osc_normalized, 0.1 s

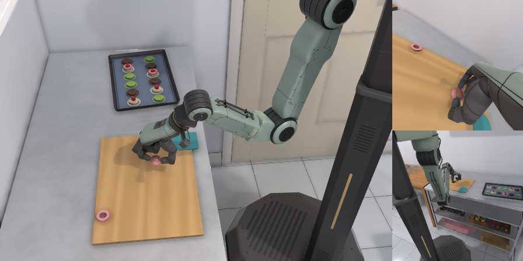R 423 368 848, 2 1 -100, 97 24 2, 17, tips 22 30 128, 23 80 131, 8 52 85, -13 49 76. Base. Camera -112 1126 1796, 35 -66 -67, -89 -46 0

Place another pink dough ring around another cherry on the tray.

[0.074, -0.119, -0.001, 0.000, 0.000, 0.000, 0.72, 0.000, 0.000, 0.000, 0.000, 0.000, 0.000, 0.000, 0.000, 0.000, 0.000, 0.000, 0.000, 0.000, 0.000, 0.000]
